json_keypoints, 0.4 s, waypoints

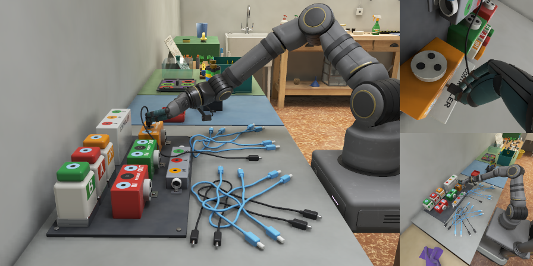R 619 -157 105, 91 -24 -33, 26 96 2, 7, tips 12 27 105, 17 48 106, 3 45 105. Base. Camera 476 863 415, 0 -94 -33, -100 0 0
{"arm": {"points": [509.2, -128.0, 144.6, 615.2, -169.8, 104.6, 622.2, -143.9, 105.2], "thumb": [12.4, 26.7, 105.0], "index": [17.4, 47.7, 105.6], "middle": [2.5, 44.7, 105.3]}, "base": [0.0, 0.0, 0.000]}

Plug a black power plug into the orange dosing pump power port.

{"arm": {"points": [507.8, -132.6, 123.1, 614.5, -171.3, 82.7, 619.8, -151.8, 83.1], "thumb": [14.0, 45.6, 98.5], "index": [16.9, 36.4, 101.2], "middle": [3.4, 38.4, 102.1]}}
